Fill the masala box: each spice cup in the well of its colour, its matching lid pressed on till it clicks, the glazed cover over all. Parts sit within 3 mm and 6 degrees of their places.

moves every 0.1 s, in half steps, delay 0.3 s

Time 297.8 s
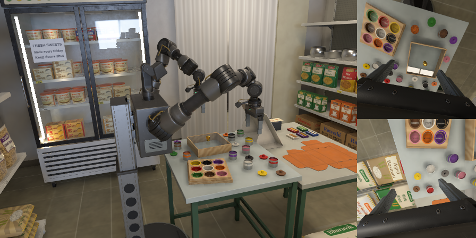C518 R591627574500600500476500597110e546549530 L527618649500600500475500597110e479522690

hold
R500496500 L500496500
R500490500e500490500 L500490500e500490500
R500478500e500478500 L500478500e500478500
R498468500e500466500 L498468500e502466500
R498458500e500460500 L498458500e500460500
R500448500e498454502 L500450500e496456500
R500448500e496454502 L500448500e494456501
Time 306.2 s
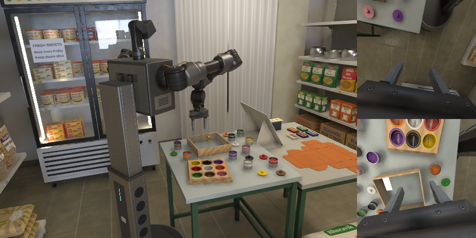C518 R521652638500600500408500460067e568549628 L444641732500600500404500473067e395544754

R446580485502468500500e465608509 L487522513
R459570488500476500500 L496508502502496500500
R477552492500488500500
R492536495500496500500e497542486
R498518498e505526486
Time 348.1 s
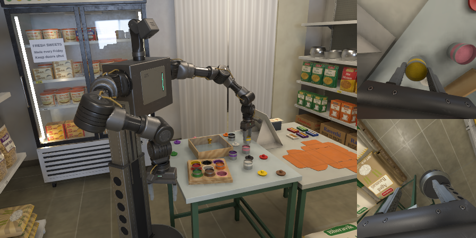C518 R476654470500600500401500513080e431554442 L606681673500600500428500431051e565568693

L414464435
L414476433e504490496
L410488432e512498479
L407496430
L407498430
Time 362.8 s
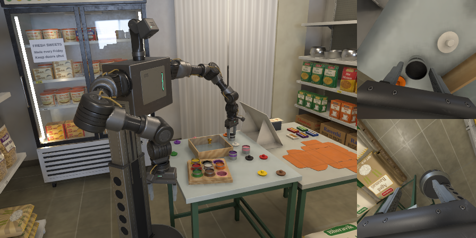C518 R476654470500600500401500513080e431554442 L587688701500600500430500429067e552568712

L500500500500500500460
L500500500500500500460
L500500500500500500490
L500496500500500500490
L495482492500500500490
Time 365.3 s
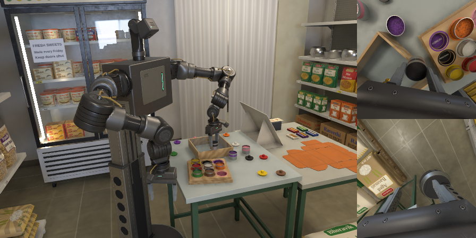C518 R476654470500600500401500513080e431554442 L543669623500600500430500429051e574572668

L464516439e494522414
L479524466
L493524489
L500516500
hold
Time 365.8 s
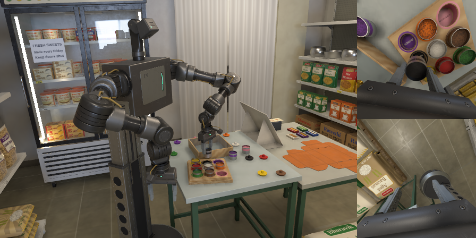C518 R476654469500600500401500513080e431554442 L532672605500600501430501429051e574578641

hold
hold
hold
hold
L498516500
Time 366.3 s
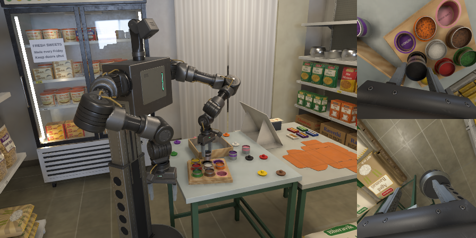C518 R476654470500600500401500513080e431554442 L532674605500600500430500429051e573579642

L498534498
L498544498
L500540498
L500532500
L500526500
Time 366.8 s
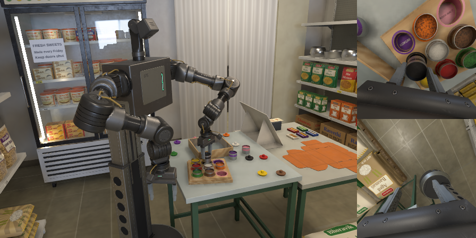C518 R476654470500600500401500513080e431554442 L532680604500600500430500429051e572584642

L500518500
L500512500500500500510
hold
hold
hold
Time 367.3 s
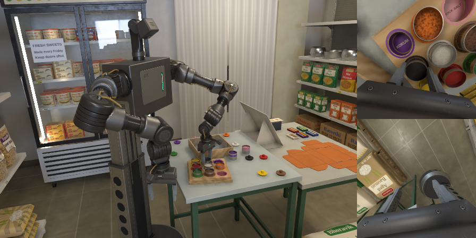C518 R476654470500600500401500513080e431554442 L532686604500600500430500429051e570588643

L500496500
L500480502
L504462504
L521454514
L544456526500500500506
L568466542
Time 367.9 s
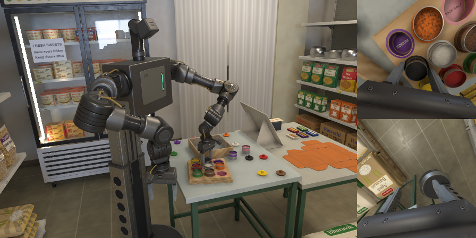C518 R476654469500600500401500513080e431554442 L532684605500600500430500429061e571586643

L585474553
L591482556e504452590
L593486558
L593488556
L591492554
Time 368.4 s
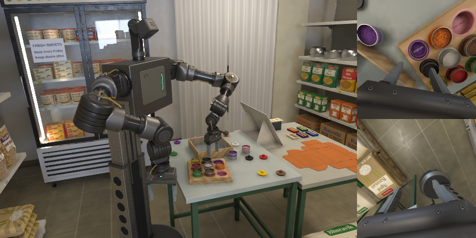C518 R476654469500600500401500513080e431554442 L547675614500600500430500429067e574574662

L593496556
L593500556
L593502558
L591506556
L591510556e497492512
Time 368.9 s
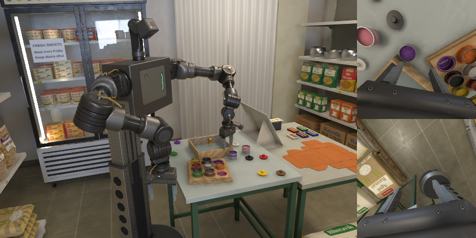C518 R476654469500600500401500513080e431554442 L571673628500600500430500429067e571567679

L589514552
L576520543
L555526533
L530528519
L513524509
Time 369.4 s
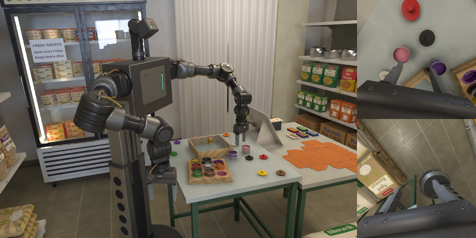C518 R476654470500600500401500513080e431554442 L594675642500600500430500429067e571567682

L504514502
hold
hold
hold
L500520504
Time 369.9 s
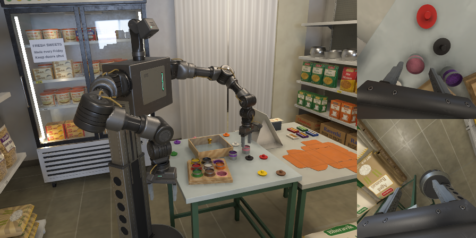C518 R476654470500600500401500513080e431554442 L600681645500600500430500429067e571570680

L503538506
L500538504
L500526500
L500512500
L498504500
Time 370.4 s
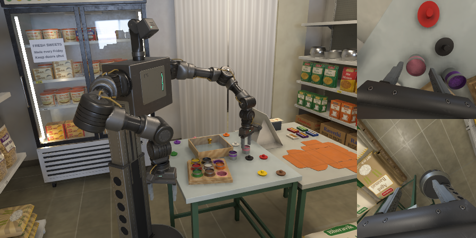C518 R476654470500600500401500513080e431554442 L601686646500600500430500429067e570573678

hold
L500500500500500500460
L500500500500500500460
L500500500500500500460
L500500500500500500460
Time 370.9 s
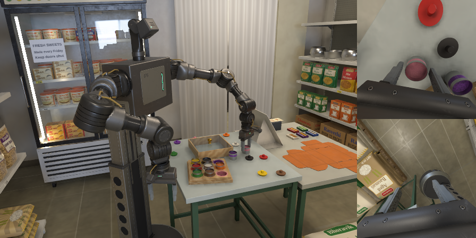C518 R476654470500600500401500513080e431554442 L601688646500600500430500429067e570575677

L500500500500500500490
L500500500500500500490
L498490496500500500490
L491472487
L477454468
L461442443
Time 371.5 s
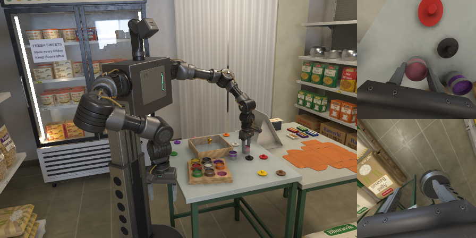C518 R476654470500600500401500513080e431554442 L600688646500600500430500429051e570574678

L447444420
L440454411e515478465
L438470407
L437482405
L435490403
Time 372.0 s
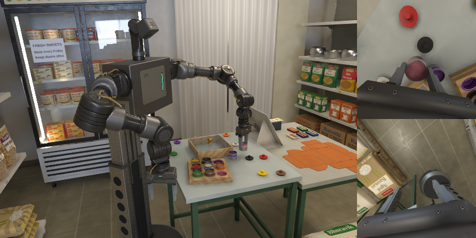C518 R476654470500600500401500513080e431554442 L590675631501600500430500429051e572568676

L435490403
L433488404
L433486406e506504411
L433486404e501504403
L435488401e497504402
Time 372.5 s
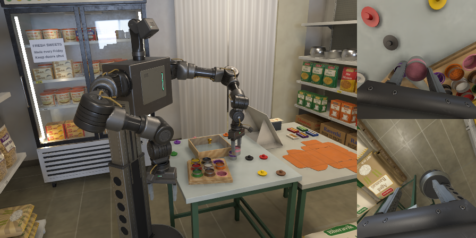C518 R476654470500600500401500513080e431554442 L574672606500600500430500429051e575569658

L433492404e489512397
L435496405e483512397
L440502413e480512407
L451512428
L468520453
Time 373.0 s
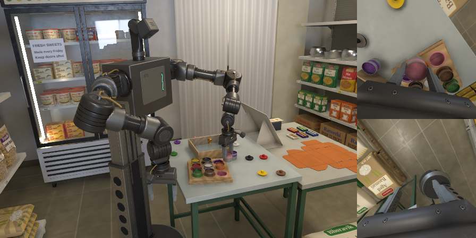C518 R476654469500600500401500513080e431554442 L556669582500600500430500429051e574571632

L484524477
L495522494
hold
hold
hold
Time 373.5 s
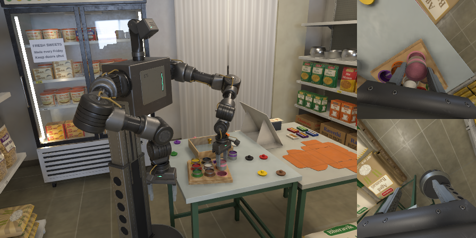C518 R476654469500600500401500513080e431554442 L549674570500600500430500429051e569576620

hold
hold
L500518500
L500536502
L500544502
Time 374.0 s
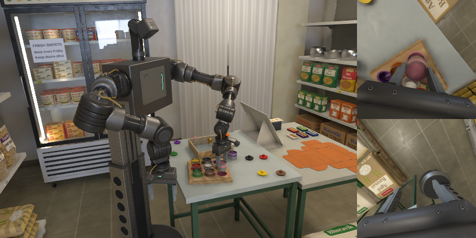C518 R476654469500600500401500513080e431554442 L549674570500600500430500429051e569576620

L502540502
L500534500
L498526500
L500516500
L500510500500500500510
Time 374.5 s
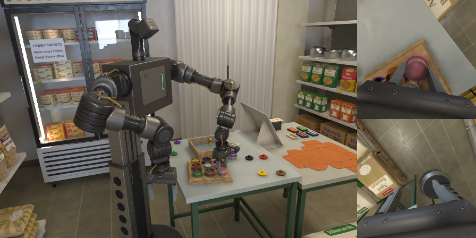C518 R476654469500600500401500513080e431554442 L549684571500600500430500429051e567583619

hold
hold
hold
L500498500
L500480502
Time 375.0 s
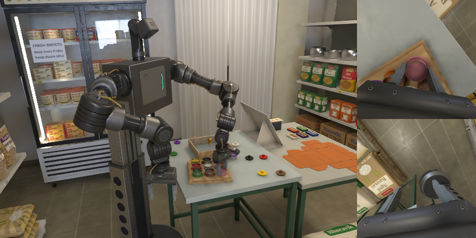C518 R476654470500600500401500513080e431554442 L549686571500600500430500429061e566584619

L503460508
L513452529
L525454554500500500506
L535466579
L545476596
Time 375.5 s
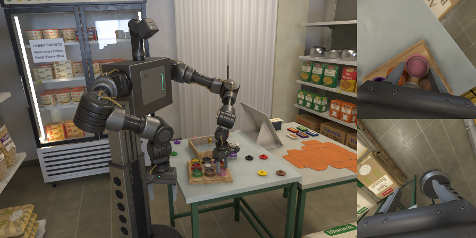C518 R476654469500600500401500513080e431554442 L550680573500600500430500429061e569580622

L548486606e521472605
L547490604e515470603
L545494602
L545500602
L547506602
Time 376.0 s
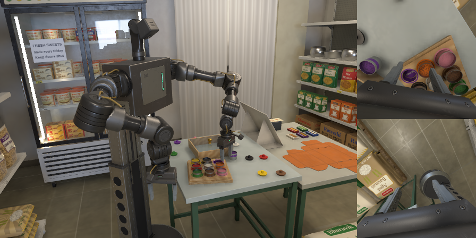C518 R476654470500600500401500513080e431554442 L561674596500600500430500429067e575573646

L547510602
L540518589
L530524568
L517528539
L507526515
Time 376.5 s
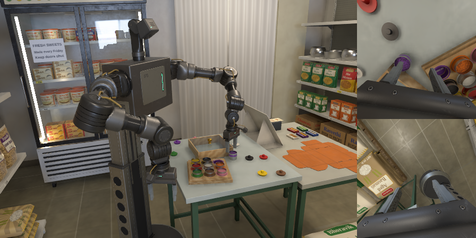C518 R476654470500600500401500513080e431554442 L573676622500600500430500429067e573570671

L502516502
hold
hold
hold
L500518502
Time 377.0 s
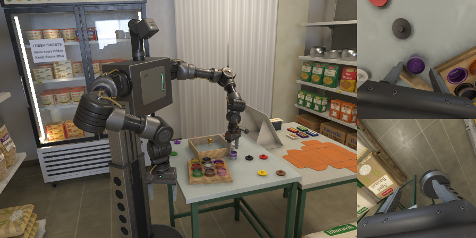C518 R476654469500600500401500513080e431554442 L575681627500600500430500429067e572573674

L502536502
L502538502
L500526500
L500512500
hold
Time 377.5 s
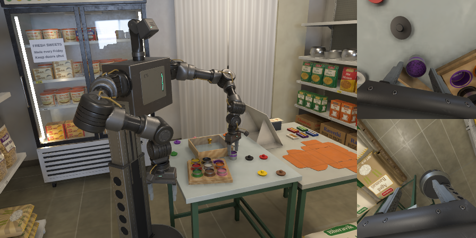C518 R476654469500600500401500513080e431554442 L575686627500600500430500429067e571576673

hold
L500500500500500500460
L500502500500500500460
L500500500500500500460
L500500500500500500460
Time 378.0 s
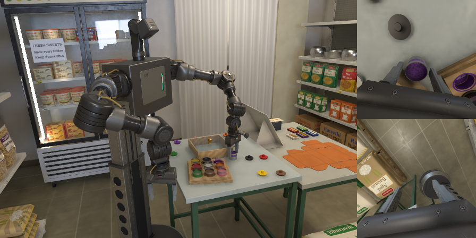C518 R476654470500600500401500513080e431554442 L575688627500600500430500429067e571577673

L498496500500500500490
L494482497500500500490e504484500
L489464489500500500490
L469448473
L450440456
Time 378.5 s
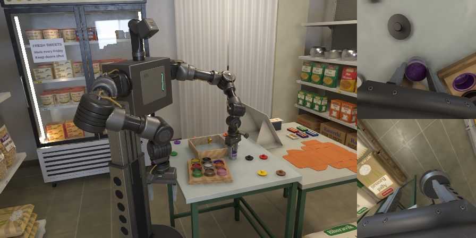C518 R476654470500600500401500513080e431554442 L575687627500600500430500429051e571576673

L435448444
L426460436
L424468434
L430474440e510500427
L444488453e506502435
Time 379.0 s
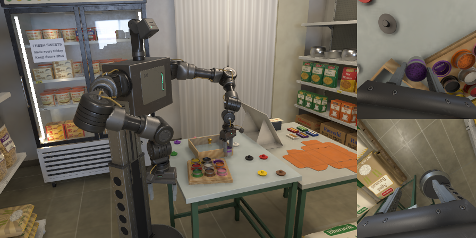C518 R476654470500600500401500513080e431554442 L562674616500600500430500429051e574572666

L457502466e502510450
L476516480e498518472
L489520493e497516488
L498514500
hold
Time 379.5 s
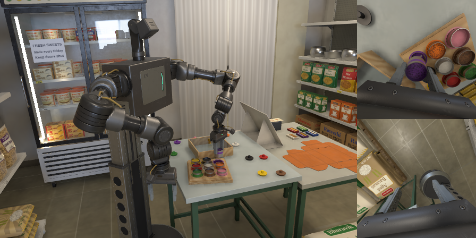C518 R476654469500600500401500513080e431554442 L549672605500600500430500429051e575574651

L500500500
hold
hold
L502518502
L502536502
L502544502
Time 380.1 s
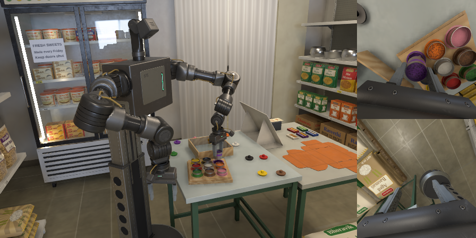C518 R476654469500600500401500513080e431554442 L549674604500600500430500429051e575575651

L502540500
L500534500
L500526500
L498516500
L500510498498500500510
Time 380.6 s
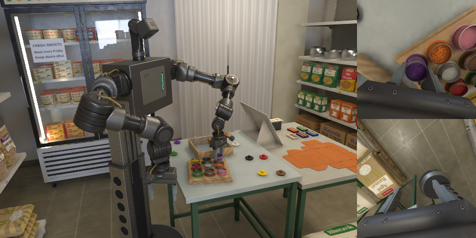C518 R476654469500600500401500513080e431554442 L549683605500600500430500429051e573582651

hold
hold
L500504500500500500500
L500498500
L500478502
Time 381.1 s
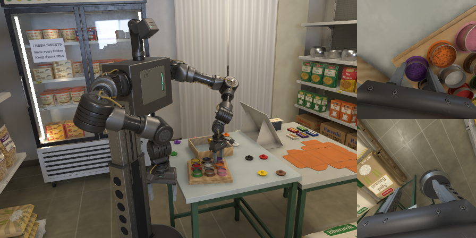C518 R476654470500600500401500513080e431554442 L549686605500600500430500429059e572583651

L506458503
L531452509
L562458517500500500471
L590470524
L605482529e505462538
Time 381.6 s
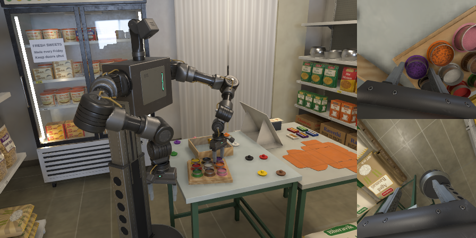C518 R476654469500600500401500513080e431554442 L550681605500600499430500429061e574579653

L611490530e504466528
L613492532e502476522
L613496532
L613500530
L611506532
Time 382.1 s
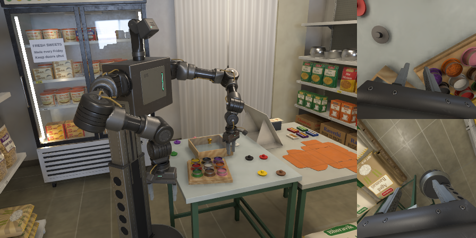C518 R476654470500600500401500513080e431554442 L575675611500600500430499429032e575570662

L613510532
L611516530
L609520528
L593524526
L572528520
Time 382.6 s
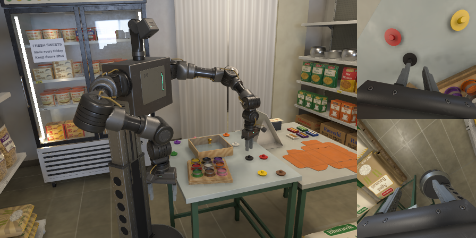C518 R476654470500600500401500513080e431554442 L604677619499600499430499429032e575570658

L543532512
L518528502
L504518500
hold
L500502500
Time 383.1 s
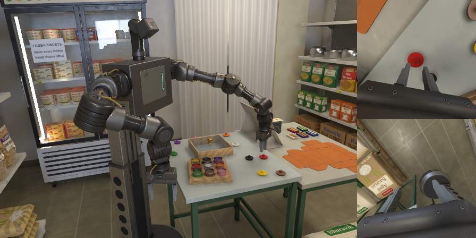C518 R476654469500600500401500513080e431554442 L623683625499600499430499429032e573580643

hold
hold
L502520498
L502538498
L500540498
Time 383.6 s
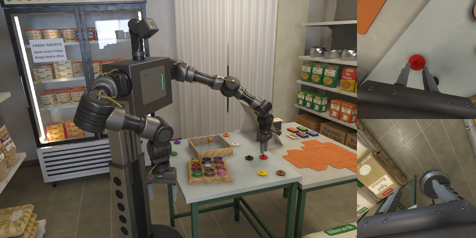C518 R476654470500600500401500513080e431554442 L623685624500600500430500429032e572581642

L502526498
hold
hold
L500502502500500500468
hold
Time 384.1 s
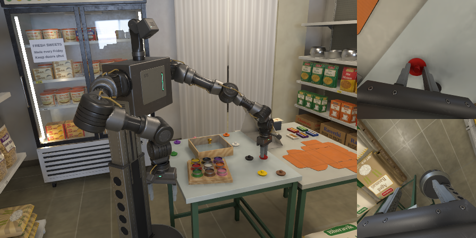C518 R476654469500600500401500513080e431554442 L623692624500600500430499429032e568591634

L500500500
hold
L498500500
L490486499
L475468494
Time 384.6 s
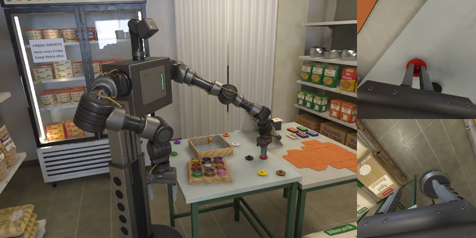C518 R476654469500600500401500513080e431554442 L623692624500600500430500429015e568591633

L452456482500500500500
L427454474
L409460468e509466583
L398470465
L394478463
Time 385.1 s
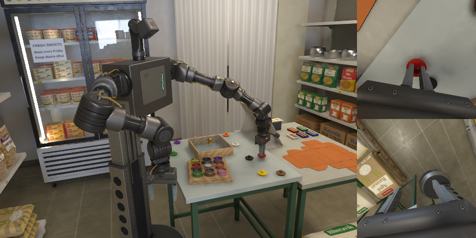C518 R476654470500600500401500513080e431554442 L616686622500600500430500429015e573579650

L392478463
L390476464
L390476464
L390478464e503496486
L390480462e503498472
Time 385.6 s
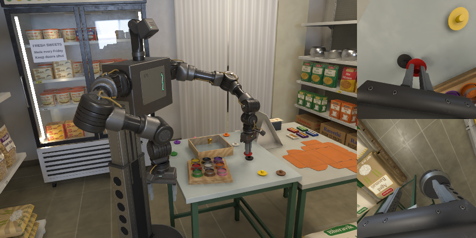C518 R476654469500600500401500513080e431554442 L590679613501600500430500429015e574576662

L390482462e503502462
L390486464e502508454
L392486463
L392486463e498512428
L390488462e497494404
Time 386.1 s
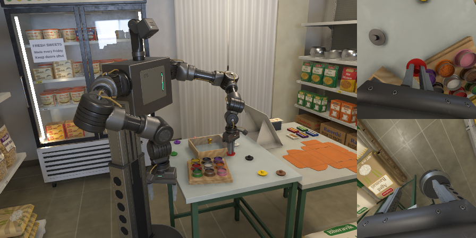C518 R476654469500600500401500513080e431554442 L562673603500600500430500429015e574576655

L390492462e492492390
L390492462e482498383
L392494463e473496378
L407502470e466504391
L426512476
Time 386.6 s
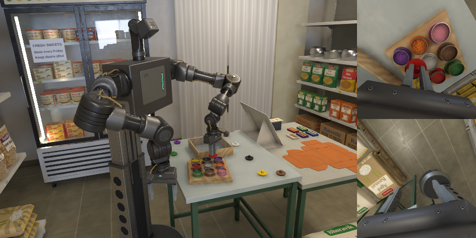C518 R476654470500600500401500513080e431554442 L534670594500600500430500429015e572577631

L453520486
L479524494
L496520498
L500510500
hold
